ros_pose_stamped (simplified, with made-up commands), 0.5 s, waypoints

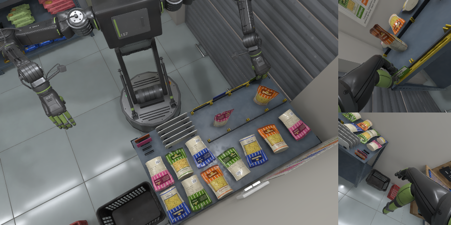R 401 -379 245, -1 1 -100, 98 19 -1, 96, tips 15 -12 123, 21 106 124, 4 106 125, -13 107 122, -28 104 102. L 403 578 36, 5 24 -97, -99 -11 -8, 0, tips 15 -38 125, 24 -52 126, 7 -52 126, -10 -41 61, -22 -40 55. Base. Camera 919 -42 1170, -38 8 -92, 30 95 -4
right_pose: {position: {x: 0.4008, y: -0.3790, z: 0.2448}, orientation: {x: -0.635, y: -0.772, z: 0.001, w: 0.005}}
right_gripper: {position: 0.0960}
right_thumb: {thumb_x: 0.0150, thumb_y: -0.0121, thumb_z: 0.1231}
right_index: {index_x: 0.0211, index_y: 0.1057, index_z: 0.1242}
right_middle: {middle_x: 0.0040, middle_y: 0.1064, middle_z: 0.1253}
right_ring: {ring_x: -0.0125, ring_y: 0.1068, ring_z: 0.1216}
right_little: {little_x: -0.0282, little_y: 0.1044, little_z: 0.1022}
left_pose: {position: {x: 0.4031, y: 0.5784, z: 0.0357}, orientation: {x: -0.744, y: 0.657, z: 0.063, w: 0.106}}
left_gripper: {position: 0.0000}
left_thumb: {thumb_x: 0.0150, thumb_y: -0.0381, thumb_z: 0.1248}
left_index: {index_x: 0.0238, index_y: -0.0520, index_z: 0.1258}
left_middle: {middle_x: 0.0066, middle_y: -0.0516, middle_z: 0.1257}
left_ring: {ring_x: -0.0103, ring_y: -0.0411, ring_z: 0.0608}
left_little: {little_x: -0.0217, little_y: -0.0402, little_z: 0.0553}
base: {forward: 0.0000, left: 0.0000, turn_left: 0.000}

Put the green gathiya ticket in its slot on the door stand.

right_pose: {position: {x: 0.4008, y: -0.3791, z: 0.2448}, orientation: {x: -0.635, y: -0.772, z: 0.001, w: 0.005}}
right_thumb: {thumb_x: 0.0149, thumb_y: -0.0120, thumb_z: 0.1231}
right_index: {index_x: 0.0211, index_y: 0.1056, index_z: 0.1243}
right_middle: {middle_x: 0.0039, middle_y: 0.1063, middle_z: 0.1253}
right_ring: {ring_x: -0.0126, ring_y: 0.1067, ring_z: 0.1216}
right_little: {little_x: -0.0282, little_y: 0.1043, little_z: 0.1022}
left_pose: {position: {x: 0.4032, y: 0.5738, z: 0.0280}, orientation: {x: -0.747, y: 0.659, z: 0.029, w: 0.080}}
left_thumb: {thumb_x: 0.0158, thumb_y: -0.0435, thumb_z: 0.1234}
left_index: {index_x: 0.0228, index_y: -0.0490, index_z: 0.1244}
left_middle: {middle_x: 0.0063, middle_y: -0.0489, middle_z: 0.1244}
left_ring: {ring_x: -0.0100, ring_y: -0.0408, ring_z: 0.0609}
left_little: {little_x: -0.0214, little_y: -0.0397, little_z: 0.0557}
base: {forward: 0.0000, left: -0.0002, turn_left: 0.000}
